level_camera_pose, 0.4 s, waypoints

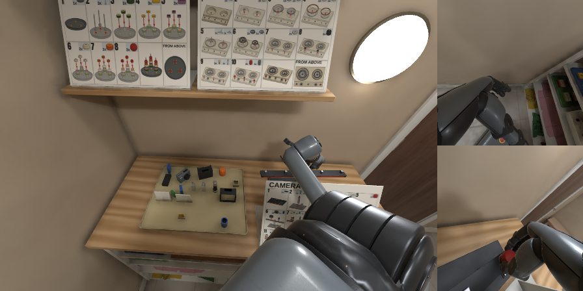R 400 590 498, 0 100 0, 88 0 48, 22, tips 17 26 124, 25 63 125, 6 66 124, -14 43 57. L -358 930 -129, 41 60 69, 81 -59 3, 96, tips 17 13 122, 29 -106 123, 6 -107 125, -18 -107 121. Base. Head -40 42. Camera 1655, 0 67 74, 100 0 0
R600648375500600500588500548022t500500500i500500500m500500500r500500500 L411732218541560569581441503096t500500500i500500500m500500500r500500500 B500500500 E500500

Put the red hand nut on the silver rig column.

R600648375500600500588500548024t500499500i500502500m500502500
